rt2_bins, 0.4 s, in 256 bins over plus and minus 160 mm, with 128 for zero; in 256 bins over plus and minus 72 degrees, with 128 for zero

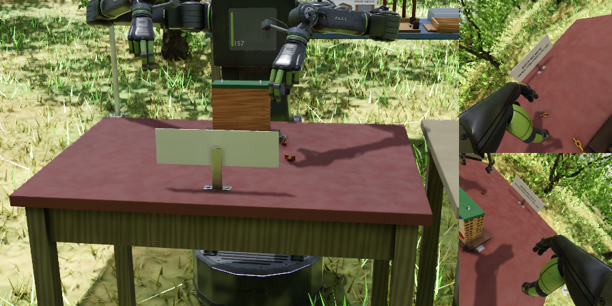R 409 -278 220, 0 0 -100, 97 24 0, 69, tips 15 5 124, 23 89 126, 6 89 125, -10 40 66, -21 39 60. L 561 140 172, -2 -3 -100, -96 28 1, 69, tips 15 -5 125, 24 -89 125, 7 -89 125, -10 -40 66, -21 -40 59. Base. Camera 2342 302 616, -93 -16 -32, -16 99 -2

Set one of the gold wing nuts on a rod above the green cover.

0 129 122 128 128 128 126 72 128 128 128 128 128 128 128 128 128 128 128 128 128 128 128 131 129 123 128 128 126 121 128 119 128 128 138 128 127 138 128 128 128 128 128 128 128 128 128 128
